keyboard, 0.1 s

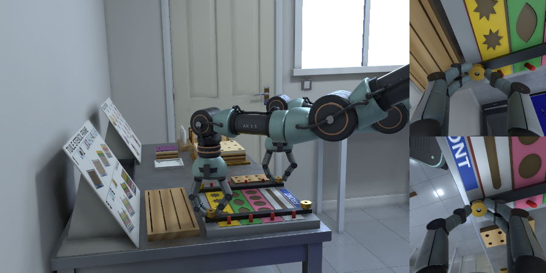R 231 393 1243, 0 100 0, -100 0 9, 19, tips 0 -18 145, 12 18 145, -12 18 146. L 3 393 975, 0 100 0, 98 0 -22, 19, tips 0 19 144, 12 -17 146, -12 -17 146. Base. Camera 450, -1 20 98, 100 3 0

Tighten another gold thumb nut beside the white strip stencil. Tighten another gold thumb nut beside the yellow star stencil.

R> e11 x15 L> e12 x15 thumb 0 2 2 index 0 -2 1 middle 0 -2 1
